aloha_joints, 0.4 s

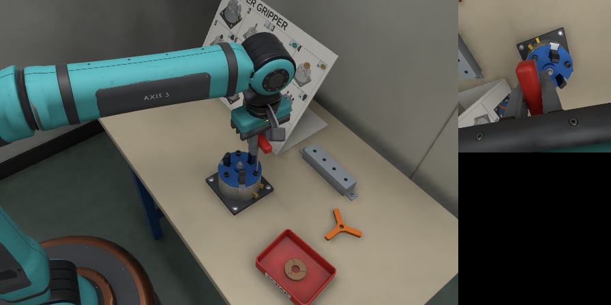R joints 6 -4 100 0 84 -99, 615 -57 180, 1 0 -100, -100 -5 -1, 17. Camera 324 -507 840, 27 55 -79, 90 -44 0
[0.102, -0.071, 1.743, 0.000, 1.459, -1.727, 0.15]

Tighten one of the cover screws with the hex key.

[0.106, -0.068, 1.739, 0.008, 1.468, -2.666, 0.00]
